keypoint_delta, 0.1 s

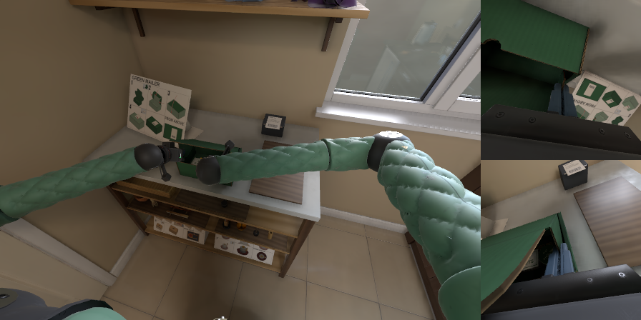R -43 554 550, 22 60 77, 95 7 -32, 2. L -250 552 609, 22 60 77, -97 7 22, 2. Base. Camera 670, 0 70 71, 100 0 0

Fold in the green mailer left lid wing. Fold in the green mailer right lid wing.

R500500500487498505514500496 L500501500461502509539497492
